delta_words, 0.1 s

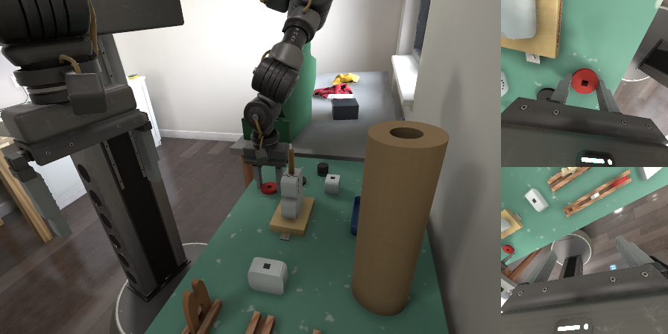R -186 171 275, 0 100 0, -58 0 -82, 110. L 9 404 633, 0 100 0, -93 0 37, 46. Base. Camera 422, -5 48 88, 99 10 0

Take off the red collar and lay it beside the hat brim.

R right 0 L down 3 tipaway 0 close 10 B500500500
